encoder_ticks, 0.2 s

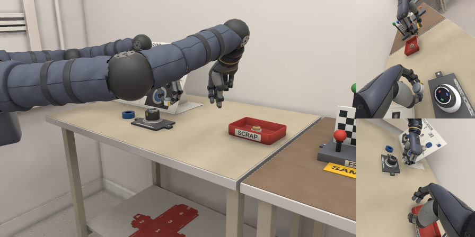R joints 97 51 -85 60 118 -79 -53, 628 -341 976, 0 0 -100, 46 89 0, 34, tips 15 22 124, 24 71 125, 6 71 125, -10 40 66, -22 39 60. L joints 87 9 -76 68 82 -65 -1, 620 -84 932, 1 0 -100, -52 86 0, 24, tips 15 -27 124, 24 -66 125, 6 -66 125, -10 -42 56, -22 -41 51. Torso joints 578. Base. Camera 30 -1017 1209, 53 79 -30, 82 -57 -3
3154,2630,1086,2732,3391,1144,1443,34,15,22,124,24,71,125,6,71,125,-10,40,66,-22,39,60,3038,2154,1189,2826,2985,1310,2034,24,15,-27,124,24,-66,125,6,-66,125,-10,-42,56,-22,-41,51,578,0,0,2048

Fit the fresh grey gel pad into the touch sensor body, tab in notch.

3153,2630,1086,2734,3391,1146,1442,35,15,23,124,24,71,125,6,71,125,-10,40,66,-21,39,60,3019,2151,1228,2796,3095,1262,1788,10,16,-43,120,23,-57,123,6,-58,122,-11,-43,56,-21,-40,52,579,0,0,2048
